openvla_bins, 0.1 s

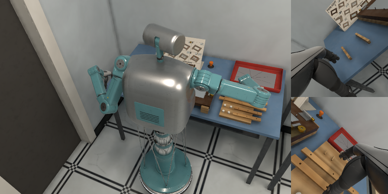R 681 -46 1715, 9 69 72, 41 -68 61, 96, tips 15 -12 123, 21 102 125, 4 106 125. L -276 -109 1823, 9 69 72, -41 68 -60, 96, tips 15 12 123, 21 -106 124, 4 -106 125. Base. Camera 1401, -9 -69 -72

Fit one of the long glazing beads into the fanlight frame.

131 126 129 128 128 128 255 128 131 128 128 126 129 128 126 128 128 128 128 128 128 128 255 128 128 128 128 128 128 128 128 128 128 128 128
